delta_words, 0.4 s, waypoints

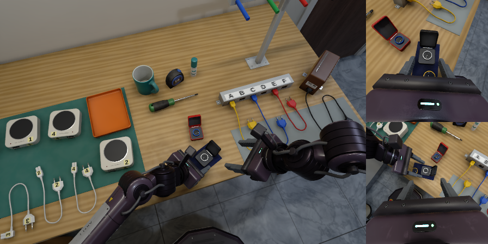R 153 634 195, -46 83 31, 55 0 83, 70. L 59 780 219, 53 71 46, 66 0 -75, 62. Camera 815, 0 91 42, 100 -1 0

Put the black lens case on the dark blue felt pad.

R right 0 tipaway 0 L left 39 up 69 near 33 tipaway 0 open 18
